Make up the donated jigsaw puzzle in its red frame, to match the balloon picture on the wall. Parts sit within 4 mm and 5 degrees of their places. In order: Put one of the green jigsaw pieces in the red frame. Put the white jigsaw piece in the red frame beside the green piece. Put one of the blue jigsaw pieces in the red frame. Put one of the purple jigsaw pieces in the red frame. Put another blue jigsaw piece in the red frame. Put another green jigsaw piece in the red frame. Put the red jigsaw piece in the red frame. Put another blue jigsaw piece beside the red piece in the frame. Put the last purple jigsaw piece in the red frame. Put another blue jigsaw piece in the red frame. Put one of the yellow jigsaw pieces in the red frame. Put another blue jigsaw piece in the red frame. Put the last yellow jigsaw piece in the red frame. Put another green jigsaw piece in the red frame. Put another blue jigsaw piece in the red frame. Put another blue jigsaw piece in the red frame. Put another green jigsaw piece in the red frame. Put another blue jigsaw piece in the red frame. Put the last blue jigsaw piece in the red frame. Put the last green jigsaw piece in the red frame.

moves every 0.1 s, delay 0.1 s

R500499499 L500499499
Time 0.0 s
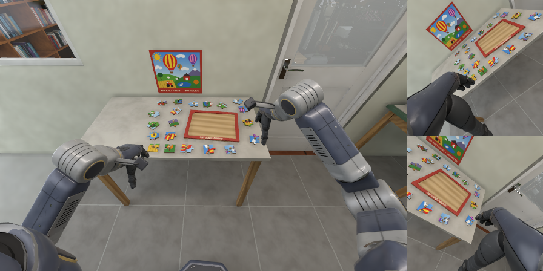C546 R552603354500600500509500600096t515488623i521606624m504606625r487607622l472604602e598596284 L445618323500600500491500400096t515512623i521394624m504394625r487393622l472396602e397616256 E505546

R500502499 L500502499
R500509499e500509500 L500509499e500509500
R501517499e500518500 L500517499e500517501
R501522499e500523499 L500523499e501522499
R500524499e500523499 L500524499e502523496
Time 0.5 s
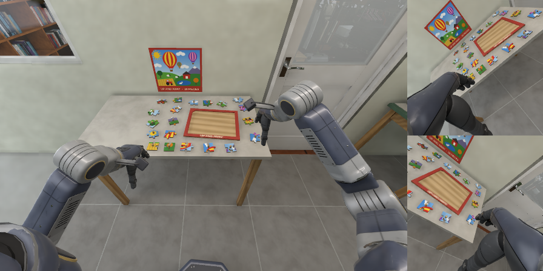C546 R552604354500600500509500600096t515488623i521606624m504606625r487607622l472604602e598595284 L445619323500600500491500400096t515512623i521394624m504394625r487393622l472396602e397615256 E505546

R500522498e500521499 L500521499e501521499
R500518498e500519500 L500518498e500520501
R500517499e500519501 L500518498e499519502
R500514499e500517503 L501514499e497516507
Re500509503 L501506500e497508507
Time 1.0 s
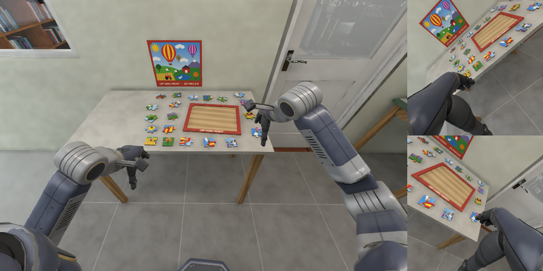C546 R552604354500600500509500600096t515488623i521606624m504606625r487607622l472604602e598595284 L445619323500600500492500400096t515512623i521394624m504394625r487393622l472396602e398616255 E505546

L500501499e499502503
R500499499
hold
hold
hold
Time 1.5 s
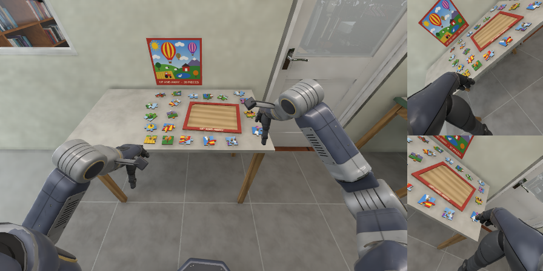C546 R552603354500600500509500600096t515488623i521606624m504606625r487607622l472604602e598596284 L445618323500600500491500400096t515512623i521394624m504394625r487393622l472396602e397616256 E505546

B503500500
B508501501
B514502501
B520502502
B526502502
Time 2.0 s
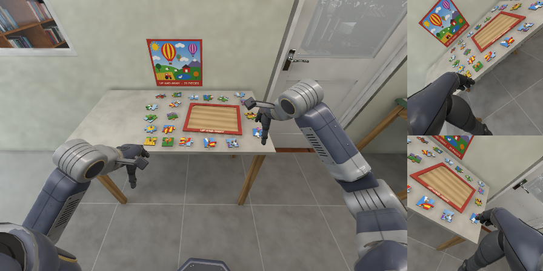C546 R552603355500600500509500600096t515488623i521606624m504606625r487607622l472604602e598596284 L445618323500600500491500400096t515512623i521394624m504394625r487393622l472396602e397616256 E505546

B531503502
B535504503
B540504504
B545505504
B548505504
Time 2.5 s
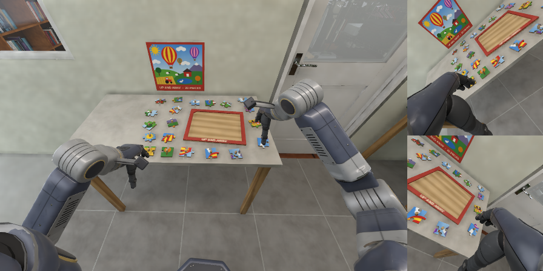C546 R552603355500600500509500600096t515488623i521606624m504606625r487607622l472604602e598596282 L445618323500600500491500400096t515512623i521394624m504394625r487393622l472396602e397616255 E505546

B551505504
B554506504
B557506505
B558506505
B558506505
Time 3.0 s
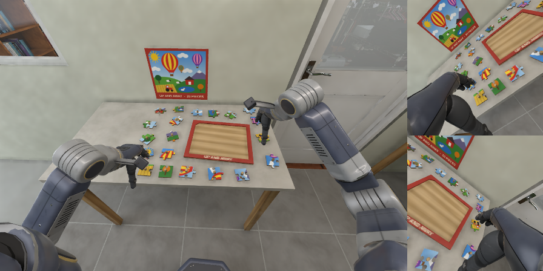C546 R552603354500600500509500600096t515488623i521606624m504606625r487607622l472604602e598596281 L445618323500600500491500400096t515512623i521394624m504394625r487393622l472396602e397616254 E505546

B559506505
B559506505
B557506505
B555506505
B554506504
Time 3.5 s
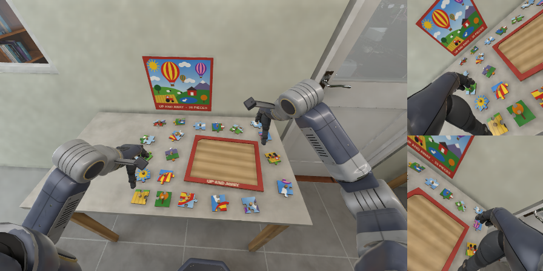C546 R552603354500600500509500600096t515488623i521606624m504606625r487607622l472604602e598596281 L445618322500600500491500400096t515512623i521394624m504394625r487393622l472396602e397616253 E505546

B551505504
B548505504
B544505504
B539504503
B534503503
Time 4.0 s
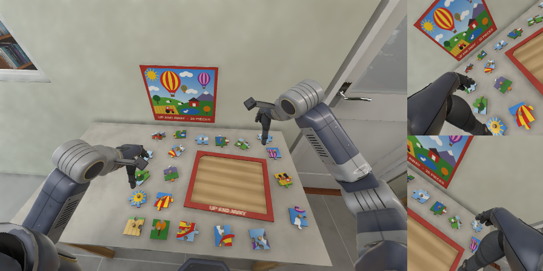C546 R552603354500600500509501600096t515488623i521606624m504606625r487607622l472604602e598596281 L445618322500600500491500400096t515512623i521394624m504394625r487393622l472396602e397616253 E505546

B530503503
B525503502
B519502501
B513501501
B507501501
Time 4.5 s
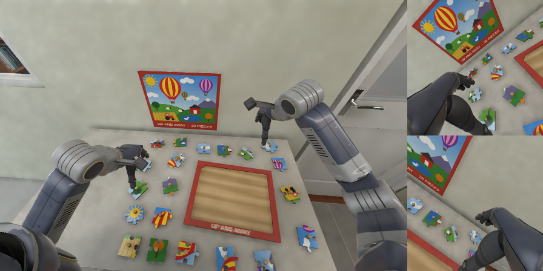C546 R552603354500600499509501600096t515488623i521606624m504606625r487607622l472604602e598596283 L445618322500600500491500400096t515512623i521394624m504394625r487393622l472396602e397616254 E505546

hold
hold
hold
hold
hold
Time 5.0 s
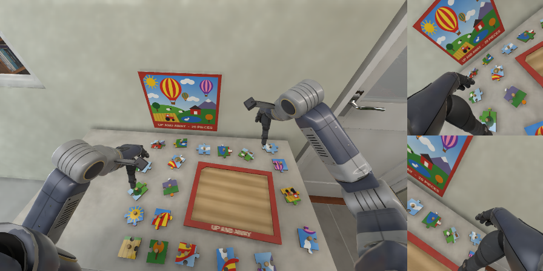C546 R552603354500600500509500600096t515488623i521606624m504606625r487607622l472604602e598596285 L445618323500600500491500400096t515512623i521394624m504394625r487393622l472396602e397616256 E505546

E498507
E492526
E485550
E482563
E485554
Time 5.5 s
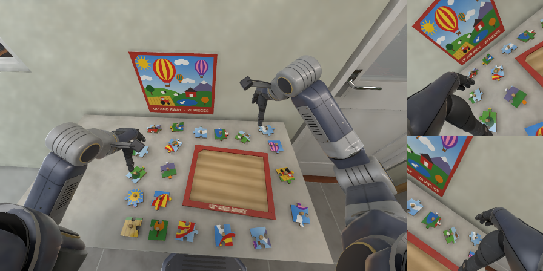C554 R547600358500600500505500600096t515488623i521606624m504606625r487607622l472604602e596593290 L441615322500600500496500400096t515512623i521394624m504394625r487393622l472396602e396613254 E502553

hold
hold
hold
hold
hold
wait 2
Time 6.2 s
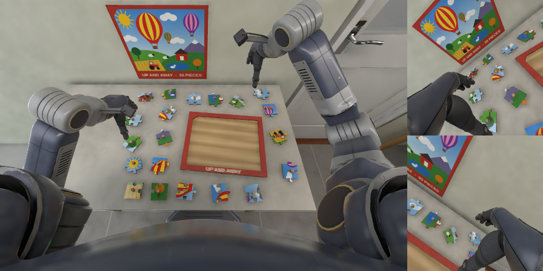C562 R542597362500600500501500600096t515488623i521606624m504606625r487607622l472604602e593590296 L437612322500600500500500400096t515512623i521394624m504394625r487393622l472396602e395610252 E500562

hold
Li501500500r500508501l500501501
Li502500500m501500500r500538496l502520507
Li502500500m502500500r502563471l505552498
Lr502553450l507562471
Lr502526452l505540452
Lr501504474l502513464
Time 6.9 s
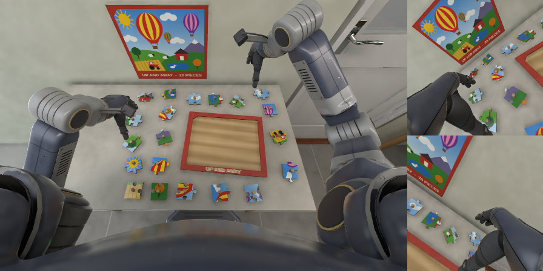C562 R542597362500600500501500600096t515488623i521606624m504606625r487607622l472604602e593590296 L437612322500600500500500400096t515512623i523394624m506394625r489459583l478458588e395610252 E500562

Ll500500483
Lr500499497
R506502496t500508501i500492501m500492500r500492500l500494503 L501501502t500492501i500511501m500508500r500500498l500499497
R515506492t500512501i500488501m500488500r500488500l500491505 L502504507t500488501i500515501m500512500
R527512488t500512501i500487501m500488500r500488500 L505508513500501500500t500488501i501513500m500512500
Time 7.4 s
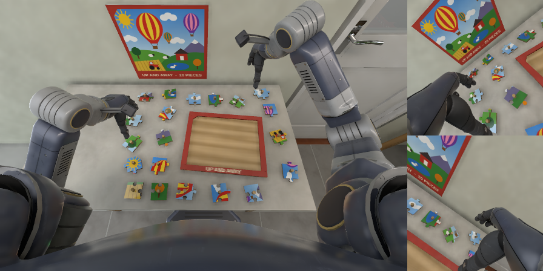C562 R544598361500600500501500600094t515493624i521600625m504602625r488602622l472601604e594591295 L437613323500600500500500400093t515508624i523402626m506398625r490460566l478461560e395610252 E500562

R539518483t500512500i500489500m500488500r500488500l501494503 L507512520500502500500t500488500i501511500m500512500
R548522479t500512500i500489500m500488500r500488500l501491503e519523456 L508514526500502500500t500487500i500512500m500512500l501500500
R552524478t500512500i500490500m500488500r500488500l501490502e516523451 L508515528501502500500t500487500i500512500m500512500
R553524477t500512500i500489500m500488500r500488500l500488501e509523449 L508516529501502500500t500488500i500512500m500512500
R552524476t500511500i500488500m500488500r500488500l499493499e503521450 L508517529501502500500t500489500i500512500m500512500
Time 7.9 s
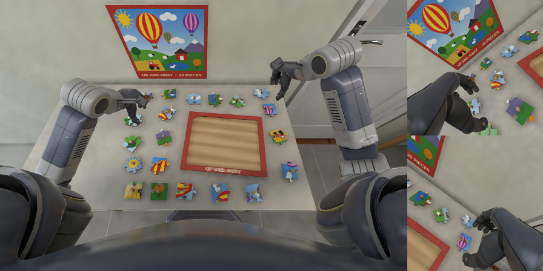C562 R568610351500600500501500600056t515512624i521582626m504582625r488582622l473584611e602602275 L441620336500600499496499400053t515488624i524422625m506418625r490460566l479461560e397611258 E500562

R552525476t500509500i500488500m500488500r500488500l499495498e499519453 L507517529501502500500t500491500i500505500m500512500
R553525477t500509500i500494500m500495500r500495500l499492499e495516457 L507516529501503500500t500491500i500505500m500505500
R552523478t500503500i500495500m500495500r500496500l500495500e493512464 L507516530t500497500m500505500
R548520479t500503500i500498500l500494500e494508471 L508516530501502500500t500497500
R539513482t500502499i500497499m500498499 L508516529501502500500t500495499i500503499m500504499l500500499
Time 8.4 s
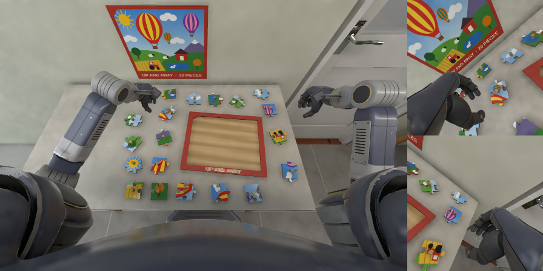C562 R597623339499600500501500600030t515524625i521569626m504569625r488570622l472573609e601612249 L445630353500600499492499400029t515476624i524432625m506431625r490460566l479461560e399609268 E500562

R527505487t501509498i500495499m500497499l500497500 L507516529501502500500t500498500i500501500m500501500l500501500
R516500493t500501500i500501500m500499500 L507516530501502500500
R506499497i500502501m500500501 L507516530501502500500e507493521
L507514529501502500500e507491521
R499499499m500501500 L507511529501502499500l500499500
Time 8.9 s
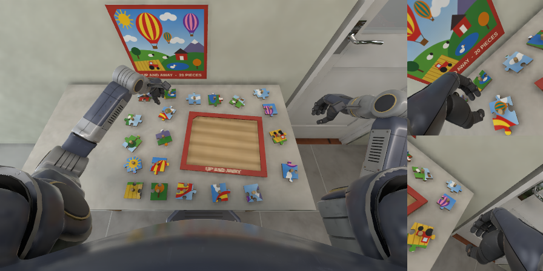C562 R607626334500600500500500600026t515527624i521568626m504567625r488569622l472570609e600613243 L450640370499600499488499401026t515474624i524433625m506433625r490460566l479462560e403606280 E500562

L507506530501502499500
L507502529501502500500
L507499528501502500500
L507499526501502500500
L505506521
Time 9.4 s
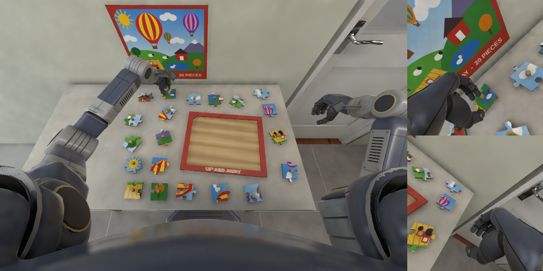C563 R607626334500600500501500600027t515526624i521568626m504568625r488569622l472570609e600613242 L454643387500600499483499401026t515474624i524433625m506433625r490460566l478461560e409600292 E500562

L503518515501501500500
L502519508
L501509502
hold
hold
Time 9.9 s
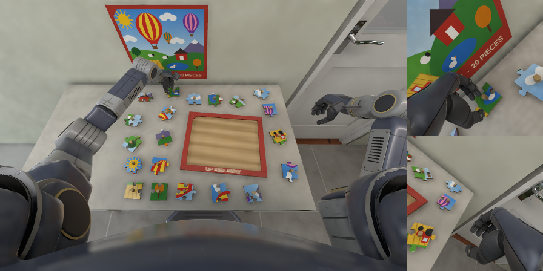C563 R607626334500600500501500600027t515526624i521568626m504568625r488569622l472570609e600613242 L456649393499600500482500402026t515474624i524433625m506433625r490460566l478461560e415599297 E500562

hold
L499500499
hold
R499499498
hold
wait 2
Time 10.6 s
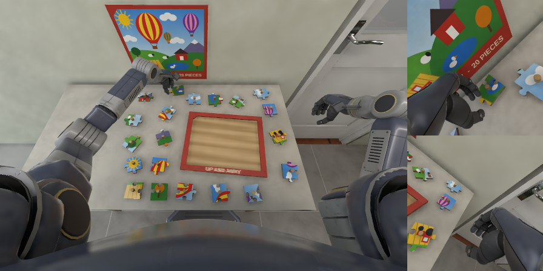C563 R607626334500600500501500600027t515526624i521568626m504568625r488569622l472570609e600613242 L456649393499600500482500402026t515474624i524433625m506433625r490460566l478461560e415599297 E500562

L489489497e491494500
L477479496
R499498499 L464482494
L455492492
L451502492
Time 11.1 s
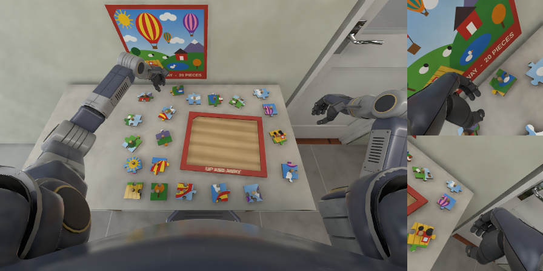C563 R607626334500600500501500600027t515526624i521568626m504568625r488569622l472570609e600613242 L444643391499600500482500402026t515474624i524433625m506433625r490460566l478461560e409597294 E500562

L454510492
L465514493e491503489
L477514495e494501494
L488509498
hold
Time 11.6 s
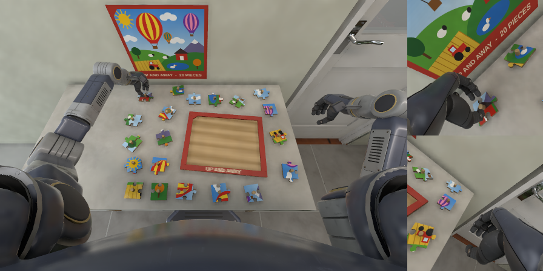C563 R607625334500600500501500600027t515526624i521568626m504568625r488569622l472570609e600613242 L425649388500600500482500402026t515474624i524433625m506433625r490460566l478461560e402599287 E500562

L500499499
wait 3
L500499498
hold
hold
L500499499
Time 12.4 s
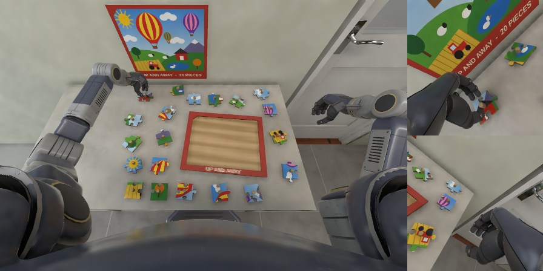C563 R607625334500600500501500600027t515526624i521568626m504568625r488569622l472570609e600613242 L424649388500600500482500402026t515474624i524433625m506433625r490460566l478461560e402600286 E500562

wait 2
L500505499t500491500i500509500m500509500
L499511499t500497500i500502500m500501500
L499511499t500495499i499503499m500503499r500499498l501500498
L500508499500500499500t500495500i500506500m500506500r500499500l501500500
L500504499t500496500i500505500m500505500r500500501
